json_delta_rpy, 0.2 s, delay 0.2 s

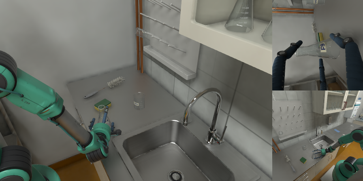R 475 247 67, 43 89 -17, 55 -41 -73, 112. Camera 240 -651 844, 37 75 -55, 89 -46 -3

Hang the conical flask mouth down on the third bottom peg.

{"arm": {"position": {"x": 0.7, "y": 1.0, "z": -0.5}, "grip": 0.56}}
